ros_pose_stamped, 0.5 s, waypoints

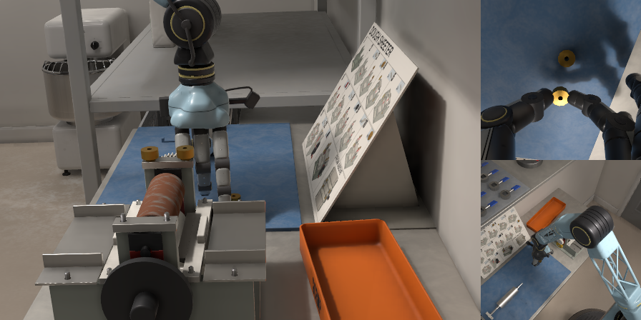R 682 15 56, 0 1 -100, 20 -98 -1, 17, tips 0 -22 175, 30 94 176, 0 18 178, -30 95 176. Camera 892 -1083 503, -12 93 -35, 99 12 -4
pose: {position: {x: 0.6823, y: 0.0155, z: 0.0565}, orientation: {x: -0.995, y: -0.101, z: -0.001, w: 0.006}}
gripper: {position: 0.0167}
thumb: {thumb_x: 0.0000, thumb_y: -0.0218, thumb_z: 0.1749}
index: {index_x: 0.0303, index_y: 0.0944, index_z: 0.1763}
middle: {middle_x: 0.0000, middle_y: 0.0182, middle_z: 0.1777}
ring: {ring_x: -0.0303, ring_y: 0.0954, ring_z: 0.1758}

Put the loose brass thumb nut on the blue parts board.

pose: {position: {x: 0.6820, y: 0.0156, z: 0.0341}, orientation: {x: -0.999, y: -0.042, z: -0.003, w: 0.002}}
gripper: {position: 0.0031}
thumb: {thumb_x: 0.0000, thumb_y: -0.0228, thumb_z: 0.1749}
index: {index_x: 0.0303, index_y: 0.0952, index_z: 0.1764}
middle: {middle_x: 0.0000, middle_y: 0.0172, middle_z: 0.1777}
ring: {ring_x: -0.0303, ring_y: 0.0953, ring_z: 0.1759}
